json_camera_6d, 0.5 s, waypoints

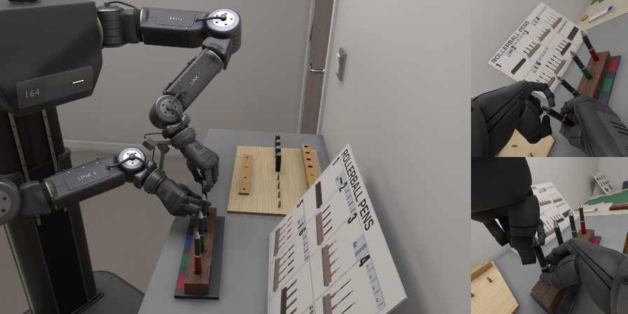R -77 116 948, 79 36 50, 32 45 -83, 7, tips 13 29 105, 21 49 105, 4 50 105, -9 36 47, -18 35 43. L -75 75 928, 7 89 46, -85 -19 49, 0, tips 4 -32 90, 24 -50 91, 6 -37 59, -8 -33 55, -18 -33 49. Base. Camera 616, 2 -89 -46
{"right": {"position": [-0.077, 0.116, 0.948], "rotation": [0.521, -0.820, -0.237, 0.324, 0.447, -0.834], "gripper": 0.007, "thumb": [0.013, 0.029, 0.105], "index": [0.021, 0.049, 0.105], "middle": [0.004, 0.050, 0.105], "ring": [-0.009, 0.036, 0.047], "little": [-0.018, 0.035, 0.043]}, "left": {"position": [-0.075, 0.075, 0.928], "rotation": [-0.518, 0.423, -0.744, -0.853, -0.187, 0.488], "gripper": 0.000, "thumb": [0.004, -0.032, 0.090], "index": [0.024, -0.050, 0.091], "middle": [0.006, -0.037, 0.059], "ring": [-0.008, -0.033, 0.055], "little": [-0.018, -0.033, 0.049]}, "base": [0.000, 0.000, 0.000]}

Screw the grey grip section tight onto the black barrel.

{"right": {"position": [-0.078, 0.116, 0.947], "rotation": [0.520, -0.820, -0.238, 0.324, 0.448, -0.834], "gripper": 0.000, "thumb": [0.013, 0.046, 0.098], "index": [0.019, 0.039, 0.101], "middle": [0.005, 0.042, 0.101], "ring": [-0.009, 0.035, 0.047], "little": [-0.018, 0.035, 0.043]}, "left": {"position": [-0.076, 0.075, 0.928], "rotation": [-0.518, 0.423, -0.743, -0.853, -0.187, 0.488], "gripper": 0.002, "thumb": [0.016, -0.032, 0.088], "index": [0.015, -0.050, 0.089], "middle": [0.006, -0.037, 0.059], "ring": [-0.008, -0.033, 0.055], "little": [-0.018, -0.033, 0.049]}, "base": [0.000, 0.000, 0.000]}
